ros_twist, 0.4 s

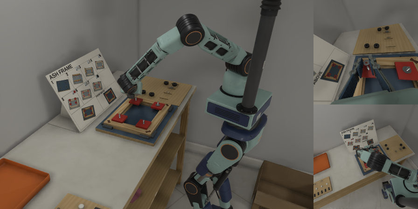R 486 207 88, 42 -70 -57, -86 -52 0, 22. Base. Camera -371 1191 772, 51 -70 -50, -80 -61 4

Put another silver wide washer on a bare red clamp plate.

twist: {linear: {x: -0.008, y: 0.012, z: -0.002}, angular: {x: 0.00, y: 0.00, z: 0.00}}
gripper: {position: 0.018}
cmd_vel: {linear: {x: 0.000, y: 0.000}, angular: {z: 0.000}}
